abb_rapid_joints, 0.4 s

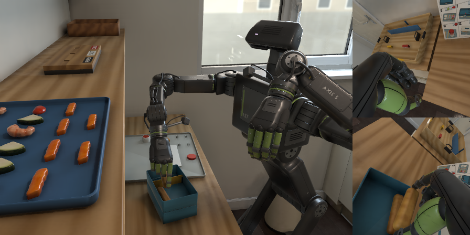R joints 90 27 -93 93 96 -49 -12, 489 25 141, 2 2 -100, 26 96 3, 58, tips 15 -2 125, 15 97 126, 6 44 69, -10 41 62, -22 40 56. L joints 115 71 -69 123 84 -114 69, 372 335 373, -1 0 -100, -90 -43 1, 18, tips 15 -30 125, 21 -63 125, 5 -63 125, -12 -63 122, -27 -66 109. Torso joints 454. Base. Camera 837 819 740, -40 -82 -40, -90 44 0
T_ROB_R: MoveAbsJ [90.0,26.7,-93.3,92.7,96.3,-48.6,-11.6], vmax, fine, tool0;
T_ROB_R: g_MoveTo 58.0;
T_ROB_R: Set_thumb [14.8,-2.4,124.7];
T_ROB_R: Set_index [15.2,97.4,125.8];
T_ROB_R: Set_middle [6.5,43.7,69.3];
T_ROB_R: Set_ring [-9.8,41.1,61.6];
T_ROB_R: Set_little [-21.5,40.2,56.0];
T_ROB_L: MoveAbsJ [115.3,71.2,-69.2,123.0,84.5,-113.8,69.3], vmax, fine, tool0;
T_ROB_L: g_MoveTo 18.4;
T_ROB_L: Set_thumb [14.9,-30.0,124.7];
T_ROB_L: Set_index [20.8,-63.4,125.4];
T_ROB_L: Set_middle [4.5,-63.4,124.8];
T_ROB_L: Set_ring [-12.3,-63.3,121.6];
T_ROB_L: Set_little [-27.3,-65.6,108.9];
Set_torso [454.2];
Set_base [0.0,0.0,0.0];

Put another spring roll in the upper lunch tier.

T_ROB_R: MoveAbsJ [87.0,22.0,-90.2,88.7,102.0,-52.0,-25.1], vmax, fine, tool0;
T_ROB_R: g_MoveTo 43.5;
T_ROB_R: Set_thumb [14.8,0.5,125.1];
T_ROB_R: Set_index [15.2,94.6,126.3];
T_ROB_R: Set_middle [6.5,43.7,69.2];
T_ROB_R: Set_ring [-9.8,41.1,61.3];
T_ROB_R: Set_little [-21.2,39.7,56.5];
T_ROB_L: MoveAbsJ [115.4,71.1,-69.2,123.0,84.5,-113.8,69.4], vmax, fine, tool0;
T_ROB_L: Set_thumb [14.8,-30.1,124.7];
T_ROB_L: Set_index [20.7,-63.4,125.4];
T_ROB_L: Set_ring [-12.2,-63.5,121.7];
T_ROB_L: Set_little [-27.3,-65.7,108.9];
Set_base [-0.1,0.0,0.0];
